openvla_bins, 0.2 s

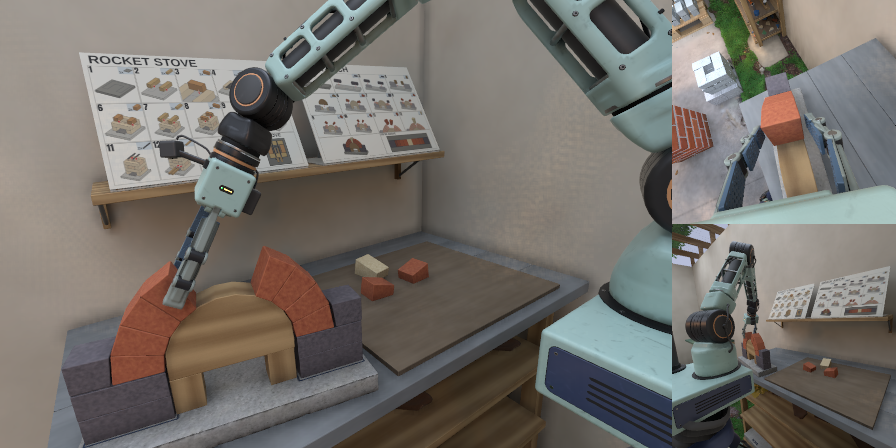R -224 81 505, -44 90 6, -36 -24 90, 71. Base. Camera 1222, -5 -96 -27

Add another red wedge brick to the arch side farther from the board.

133 117 127 128 128 128 132 128 128 128
